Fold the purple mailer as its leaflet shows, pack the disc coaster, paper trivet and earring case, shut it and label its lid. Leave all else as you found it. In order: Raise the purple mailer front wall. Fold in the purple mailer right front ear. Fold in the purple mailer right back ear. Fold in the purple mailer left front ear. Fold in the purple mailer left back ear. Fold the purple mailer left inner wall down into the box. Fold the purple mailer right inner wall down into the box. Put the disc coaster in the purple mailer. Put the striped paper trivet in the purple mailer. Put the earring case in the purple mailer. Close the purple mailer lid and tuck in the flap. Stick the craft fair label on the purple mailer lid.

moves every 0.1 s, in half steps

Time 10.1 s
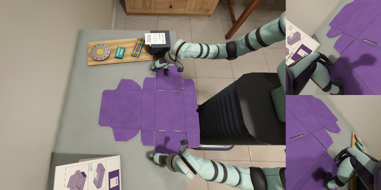C571 R525682352511599500401511504025t513513591i513566592m505537562e614652364 L520682238512599499599488496025t513487590i513435591m505463562e608651218

R535500498 L532500497
R522490497e512504504 L520490498
R503466498i500500499e490496507 L504466499e489494491
R493454500e478492503 L493454500e476490490
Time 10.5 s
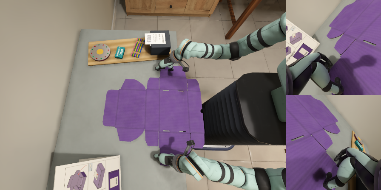C571 R531681351512599500401512504025t513513591i513565592m505537562e617653365 L525681237512599499599488496025t513487590i513435592m505463562e611652217

R496472501 L494472499
R500490500
Ri500500501
hold
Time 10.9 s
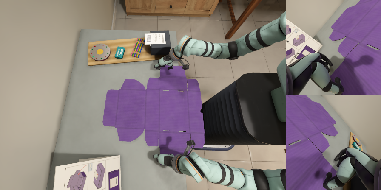C571 R529676351512599500401512504025t513513591i513566591m505537562e616652365 L524676237512599499599488496025t513487590i513435592m505463562e610651217

hold
hold
Re494492523
Re490482553
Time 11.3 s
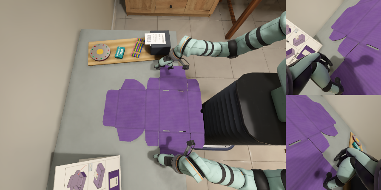C571 R529676351512599500401512504025t513513591i513566592m505537562e615651367 L524676237512599499599488496025t513487590i513435592m505463562e609651217

Re488474567
R501498502e485470569
Re484472555
hold
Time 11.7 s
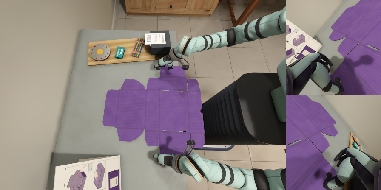C571 R529676351512599500401512504025t513513591i513566592m505537562e613646381 L524676237512599499599488496025t513487590i513435592m505463562e610651217

hold
hold
R538492471500496510500 L508496526501524502500t500503500i500497499
R572488443498490521500 L512494552504550502500t499508505i499491505
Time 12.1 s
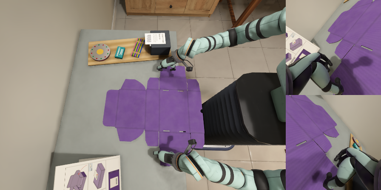C571 R534675347507600500400507502025t513513591i513565592m505537562e616647381 L525676241511599498598489483028t513488591i513433592m505463562e610651216

R582486433497486524500 L515492560504558502500t499512510i499486511
R581488431497486524500 L515494560504558502500t500514512i500484512
R580490432497486524500 L514496559505558504500t500516508i501488507
R578490434499484523500e570506500 L514496559505558504500t502512503
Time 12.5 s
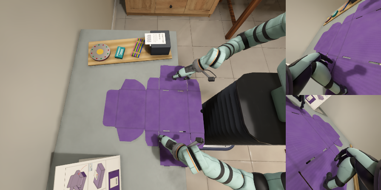C571 R551673332488599498401488491025t513513591i513565592m505537562e633651380 L528675254507600496581492442056t513507604i513414604m505463562e607650214

R578490434499484523500e566502500 L512494560504558502500t500506500i500496500
R579494435496486522500e568500496 L514494559506558501500t500502499
R578504436496490522500e571500490 L515494560507558503500t499501500
R574516439498492521500e570498485 L514494559505558504500
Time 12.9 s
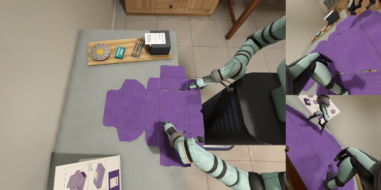C571 R567673318472596495406471483025t513513591i513565592m505537562e649651379 L531675268504600497548495412060t513510603i513412604m505463562e601647215

R568528443495496518500e563496483 L514494559504558502500
R556538451496498515500 L514494559504560502500
R530540469 L513496557505558504500
R505538489 L511502551504552502500
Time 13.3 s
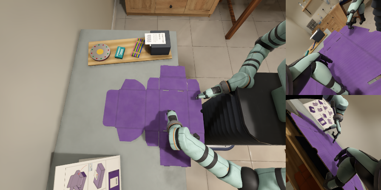C571 R576682309464593493409463482025t513513591i513565592m505537562e660651374 L533674281500600498505498400060t513510603i513412604m505463562e593643219

R499524498498500501500 L508518533503532501500
R500506500 L505532514
L505530504e503502501
L503520501e498498494
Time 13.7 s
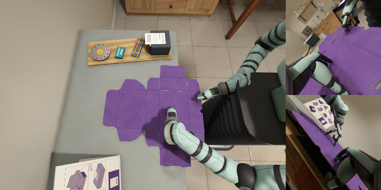C571 R576684308463593493409462482025t513513591i513565592m505537562e660651374 L534680284500600500496500400061t512511603i512412604m505463562e591642223

L502514496500500500500
R496498501 Li501499500
R482498503 Li502499500
R471494501 Lt502499501
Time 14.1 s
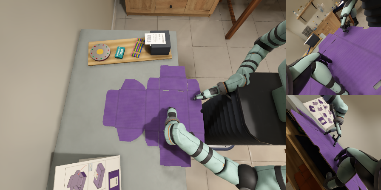C571 R574684309463593493409462482025t513513591i513565592m505537562e659651374 L534680284500600500496500400062t512511603i512411604m505463562e590642222

R473480499501500497500
R477466502e474506498 Li502499500
R475454503503500493500e468508493
R470448502503500486500e462512480 Lt502498501
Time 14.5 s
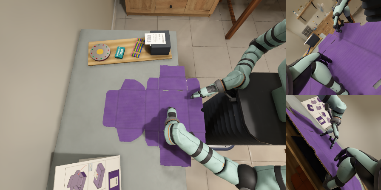C571 R568676309467594494408467482027t514512592i513565592m505537562e653653373 L534680284500600500496500400062t512511603i512410604m505463562e590642222

R458450500504500481500e450516467
R450458498505500479500e438516456 Li503500501
R443470498505500482500t499502498e434514458
R437482500503500486500e434508465
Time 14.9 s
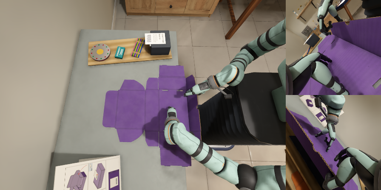C571 R560670309479598496404479481027t514512591i513565592m505537562e640656365 L534680284500600500496500400062t512511603i512409603m505463562e590642222

R438492502502500492500t499502498e441502478 Li503502501
R443502503t500502499e450498491 Lt503498501
R453508503e463496499 Li504503502
R464510501t500502499e472496502
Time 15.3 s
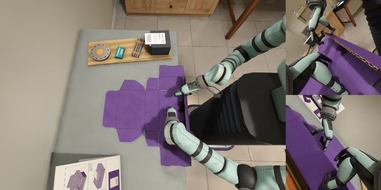C571 R547670310483598497403483481026t514512590i513565592m505537562e630656363 L534680284500600500496500400062t513511603i513409603m505463562e590642222

R478506500
Li503503502
hold
Li503504502
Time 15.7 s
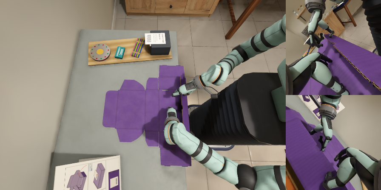C571 R545671310483598496403482481025t515514590i513565592m505537562e628655363 L534680284500600500496500400062t513511603i513410604m505463562e590642222

R501496502502500499500t498498501i500503500
R512484514502504492500t498492505i500509505
R527474528503508486500t497486511i500509508e509502496
R537482540t495487510i500507507e524498520
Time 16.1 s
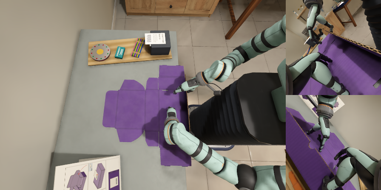C571 R549668313488599498402488483037t513506595i513573597m505537562e629656362 L534680284500600500496500400062t513511603i513410604m505463562e590642222

R544498552t495491506i499504504e545496544
R546512566500502507500t495495502e565488569
R539518573499504516500t497498501i500501501e575476584 Lt502497501
R517512563497506517500t502503499e556474570 Li502504502
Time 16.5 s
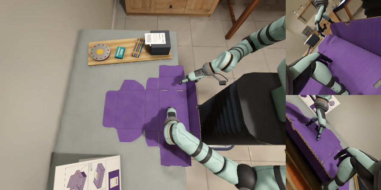C571 R557670327483599498403483485049t508496602i512577601m505537562e642653376 L534680284500600500496500400062t513511603i513410604m505463562e590642222

R493506546497504514500t504505499
R469498522t504504498 Lt502497501
R454490500500502500500
R449488487501502494500t500502499
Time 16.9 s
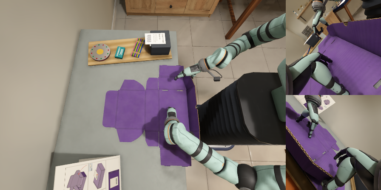C571 R552670333477597497403477488044t512500600i513577601m505537562e641651381 L534680284500600500496500400062t513511603i513411604m505463562e590642222

R454490476502500492500 Lt502496501
R460492467502500489500
R467492460503500486500t501501500
R477494453503500486500
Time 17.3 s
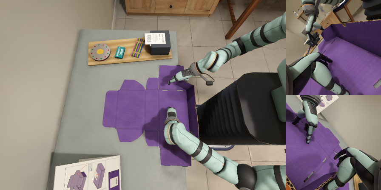C571 R542669325487599498402487488044t511501599i513577601m505537562e627653373 L534680284500600500496500400062t513512603i513411604m505463562e590642222

R489496449503500483500t502501500 Lt502495502
R500498447503500483500e466504451
R510500447501500487500t502501500e470498467 Lt501495502
R517504454502500492500e480496485
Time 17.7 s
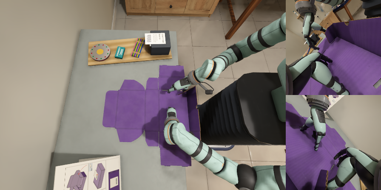C571 R543669314498600500401498488043t512502599i513577601m505537562e619654362 L534680284500600500496500400061t513511603i513411604m505463562e590642222

R523506462501500494500t502500500e488498496
R525508470e499502496
R524506476e510504493
R517502486t502499500 Li502504502
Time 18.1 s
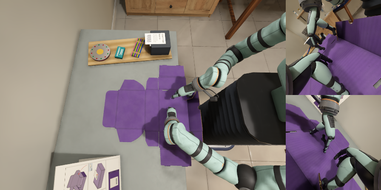C571 R548671308500600500401500488043t513502599i513577601m505537562e619654361 L534680284500600500496500400061t513511603i513411604m505463562e590642222

hold
hold
Lt502495502
R497494499500498500500
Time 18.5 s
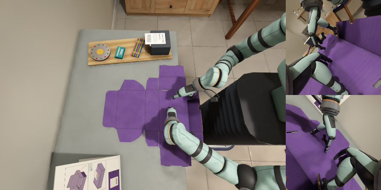C571 R548671308500600500401500487043t514501599i513577601m505537562e619654361 L534680284500600500496500400061t513511603i513410604m505463562e590642222

R484478501500492500500t500499500
R471460508500484500500t499502499i500498497
R469450522499466506500t499508492i500492490
R469452536497450509500t500511493i500491494
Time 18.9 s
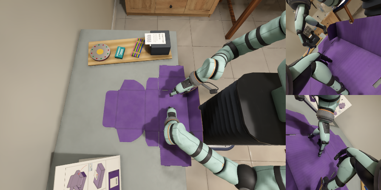C571 R542663311497600499405497468035t513507595i513571595m505537562e613651365 L534680284500600500496500400061t513510603i513410604m505463562e590642222

R463470548499444513500t500508499i500493500m500500499 L503512498
R454490554501442516500t501516497i502485498m501500497 Li501506502
R448504558501442516500t502523492i504477489
R445508560501442516500t500496497i500504496m500499501
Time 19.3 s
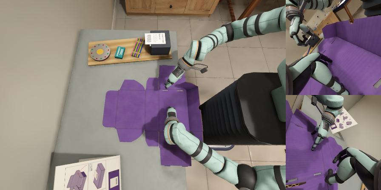C571 R532661323487599497429489430006t514526590i515552589m506537560e607641384 L534680284500600500496500400061t513511603i513411604m505463562e590642222

R443510559503442518500t499491499i498511500e479458546
R441514558503444518500i498513503e475466527
R443526552504444517500e467472508
R446542542506444515500e458482485
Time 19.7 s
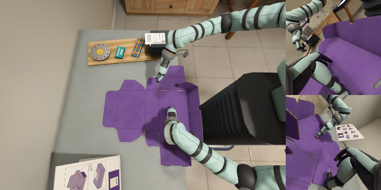C571 R519667335477597492468485407025t513514591i513566592m505536562e601633391 L534680284500600500496500400062t513511603i513411604m505463562e590642222

R450562530507444514500
R457572518509448513500 Li502506502
R475554505508468509500
R493528497
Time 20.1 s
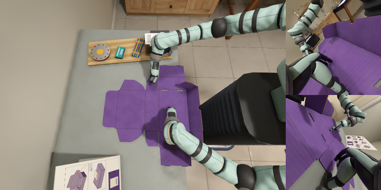C571 R511680338473595489498488401025t513513591i513566592m505536562e591631382 L534680284500600500496500400062t513511603i513411604m505463562e590642222

R502514496 Lt501494502
R502512496501500502500
R500508493
R500502490
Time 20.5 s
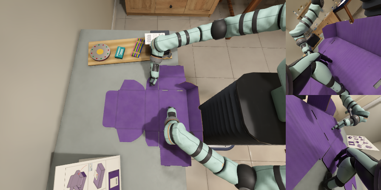C571 R511682337472595489499488401025t513513591i513566592m505536562e590632380 L534680284500600500496500400061t513511603i513411604m505463562e590642222

R501498487
R501496487
R500486490t501499500
R500474493
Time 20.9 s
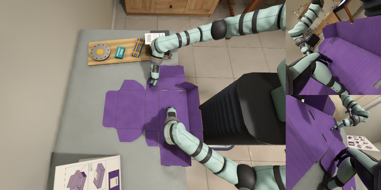C571 R511680335472595489499488401026t513512591i513566592m505536562e590632380 L534680284500600500496500400061t513511603i513411604m505463562e590642222

R500464490
R501460487t500501499
R501456480 Lt501494502
R499456474
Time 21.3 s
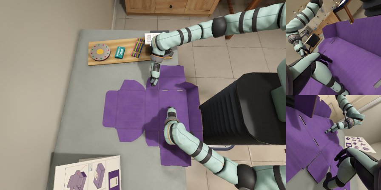C571 R511672332472595489499489401026t513513590i513566592m505536562e589630382 L534680284500600500496500400061t513511603i513411604m505463562e590642222

R499458467
R499462460 Li502507502
R500474454
R499482450 Lt501493502i502508502
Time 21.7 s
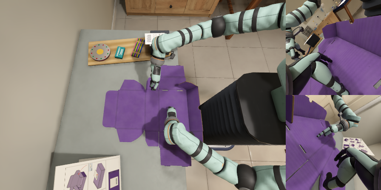C571 R510665323472595489499489401025t513513590i513566592m505536562e586628380 L534680284500600500496500400061t513511603i513411603m505463562e590642222

R498492448 Li502509502
R498502448 Li502510503
R497510451 Li502512503
R500518454 Li502513504
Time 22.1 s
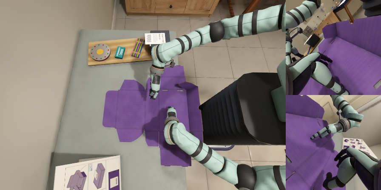C571 R509667311472595489499488401025t513513590i513566592m505536562e583628374 L534680284500600500496500400062t513511603i513411603m505463562e590642222

R500524461 Li502514504
R500528468 Li502515504
R501528473 Li502515503
R500528478
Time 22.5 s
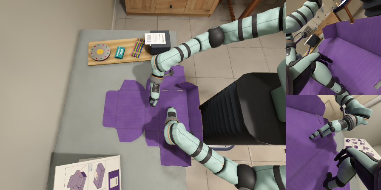C571 R509673305472595489499488401025t513513590i513566592m505536562e583630367 L534680284500600501496501400061t513511603i513412604m505463562e590642222

R500528486
R500524490 Lt501492502
R501512494
hold
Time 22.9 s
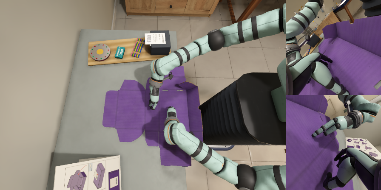C571 R509678303472595489499488401025t513513590i513566592m505536562e583632364 L534680284500600501496501400061t513511603i513412604m505463562e590642222

hold
hold
hold
Lt501491503
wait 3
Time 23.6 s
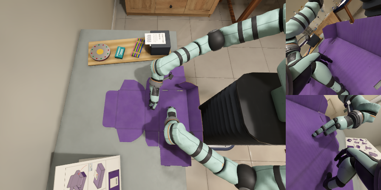C571 R509678303472595489499488401025t513513590i513566592m505536562e583632364 L534680285500600501496501400061t513511603i513412604m505463562e590642222

hold
Lt502491503
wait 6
Lt501490502
R501492502 L502500489
R501472512 L502468474
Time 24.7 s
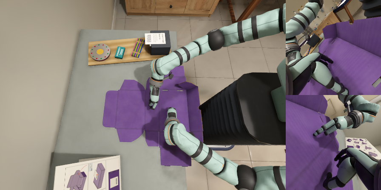C571 R509676303472595489499488401025t513513590i513566592m505536562e583632365 L534679283500600500496500400050t513505605i514420606m505463562e590642221

R506454520 L503440462497496499500t500496501i499509501
R517444525 L510434454500486500500t499498499i498501495
R529438524 L519444447500474500500t499497495i498498494
R542432525 L527460440500460500500i499497495
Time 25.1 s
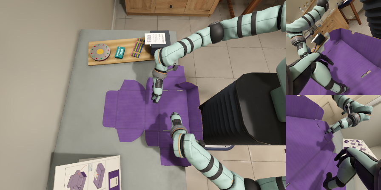C571 R513664309471595490498489401025t513513590i513566592m505536562e584630373 L536666272500600500510500401043t513499603i513425602m505463562e592641210

R542440522 L530472438500450500500t500489501i500507500m500501499e555514450
R525468512 L531476437499448498500t500501500i500498500m500501500e561514455
L530476435499448498500t499502498e560510456
L530478435500448500500i500495499e559508459
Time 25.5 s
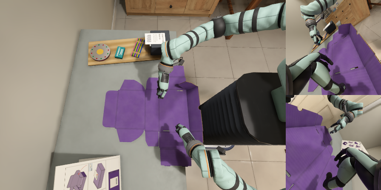C571 R518658311472595489498488401025t513513590i513566592m505536562e587628380 L542662260500600499544499410041t513497602i513424602m505464562e605643199

L526480446500458500500t500502498e549506469
L514488471500478500500
L505496494
hold
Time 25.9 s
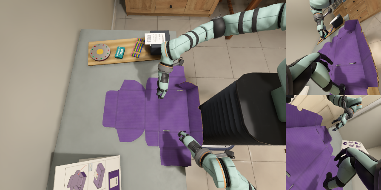C571 R517658311472595489499488401025t513513590i513566592m505536562e586628380 L545659252500600500561500421043t513499600i513423601m505464562e612644195

hold
Rt500500501i500500501m500500501
Rt502498505i500504506m500501507
Rt501491511i501513512m499508525
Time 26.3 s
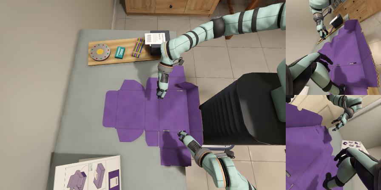C571 R517658311472595489499488401028t514512593i513569596m505536567e586628380 L545659253500600500561500421043t513499600i513423601m505464562e612644195

Rt500483512i502519511m498531539
Rt499481508i504515506m499550534
Rm500539518
Rt499494500i503504500m500524503
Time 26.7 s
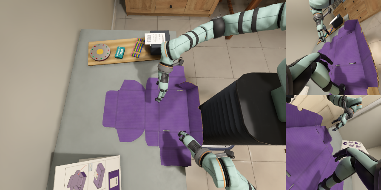C571 R517658311472595489499488401079t514492604i517587605m504581606e586628380 L545659253500600500561500421043t513499600i513423601m505464562e612644195

Rt499497499m500511499
hold
hold
Rt500499500
hold
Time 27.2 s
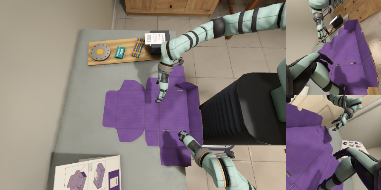C571 R517658311472595489499488401081t513490603i518589604m503589605e586628380 L545659253500600500561500421043t513499600i513423601m505464562e612644195

hold
hold
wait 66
Ri498500500m500487499
Ri497500500m500461488
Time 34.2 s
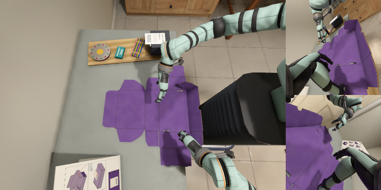C571 R517658311472595489499488401081t513489603i518589604m503586605e586628380 L545659253500600500561500421043t513499600i513423601m505464562e612644195

Ri496500500m501454471
Ri497500500m502465462
Ri498500500m502484470
hold
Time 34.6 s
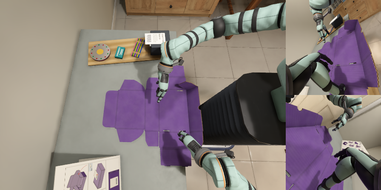C571 R517658311472595489499488401062t513489603i514589604m505538568e586628380 L545659253500600500561500421043t513499600i513423601m505464562e612644195

hold
hold
R499500516t500505501i499495501m500500499 L486516539500524500500t500503504i500494505
R496504532t500509500i499490499 L472534578500548500500t501510503i500489503
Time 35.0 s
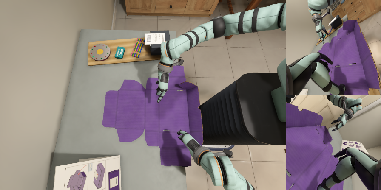C571 R517658312472595489499488401059t513491604i513588604m505537563e587628380 L544661256500600500555500416046t513500601i512420603m505464562e609644197

R491506540t500512495i500489495 L465538590500556500500t503510502e430496564
R490504538t500513489i500487488 L465538593500558500500t501506500e428492572
R493502539500498500500t500512487i500489488 L468538591500558500500t499503500i500499500e429484576
R496502537t500510491i500491492 L471538581501552502500e437480578
